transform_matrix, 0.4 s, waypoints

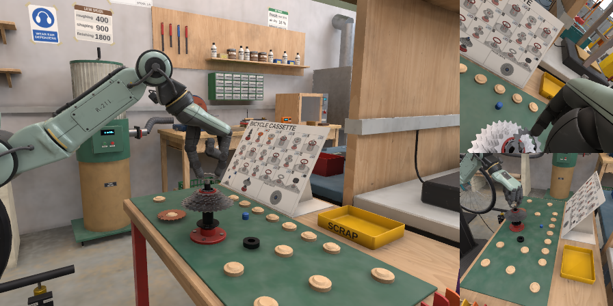R 600 51 175, 1 0 -100, 100 9 1, 15, tips 19 32 148, 21 79 150, 9 54 76, -14 51 67. Base. Camera 456 -625 340, 27 95 -18, 96 -28 0
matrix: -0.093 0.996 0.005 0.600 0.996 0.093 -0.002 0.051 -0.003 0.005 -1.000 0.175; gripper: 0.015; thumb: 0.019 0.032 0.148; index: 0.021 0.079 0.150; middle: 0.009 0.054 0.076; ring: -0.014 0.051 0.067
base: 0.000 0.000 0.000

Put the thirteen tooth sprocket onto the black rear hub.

matrix: -0.094 0.996 0.003 0.599 0.996 0.094 0.003 0.059 0.003 0.004 -1.000 0.148; gripper: 0.000; thumb: 0.021 0.041 0.146; index: 0.022 0.070 0.148; middle: 0.009 0.053 0.076; ring: -0.014 0.051 0.068
